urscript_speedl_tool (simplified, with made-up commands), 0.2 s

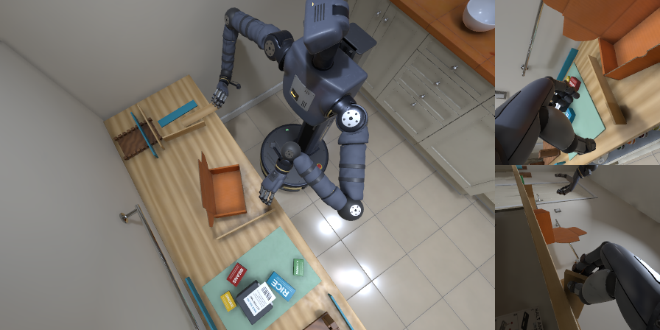R -233 1175 752, -53 35 -77, 42 -68 -60, 2, tips 17 40 124, 23 57 126, 4 56 125, -12 56 121, -27 54 109. L 60 998 200, 17 90 -39, 84 7 54, 75, tips 15 -2 125, 21 -91 125, 4 -92 125, -13 -92 122, -27 -92 108. Base. Camera 1995, -5 95 31, 100 5 0

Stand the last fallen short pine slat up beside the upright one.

right: speedl(in_tool([-0.003, 0.001, 0.003, 0.36, 0.01, -0.61]), a=5)
right: rq_move(255)
right: set_thumb([0.000, 0.000, 0.000])
right: set_index([0.000, 0.000, 0.000])
right: set_middle([0.000, 0.000, 0.000])
right: set_ring([0.000, 0.000, 0.000])
right: set_little([0.000, 0.000, 0.000])
left: speedl(in_tool([0.000, 0.000, 0.000, 0.00, 0.00, 0.00]), a=5)
left: rq_move(55)
left: set_thumb([0.000, 0.000, 0.000])
left: set_index([0.000, 0.000, 0.000])
left: set_middle([0.000, 0.000, 0.000])
left: set_ring([0.000, 0.000, 0.000])
left: set_little([0.000, 0.000, 0.000])
set_base([0.000, 0.000, 0.00])
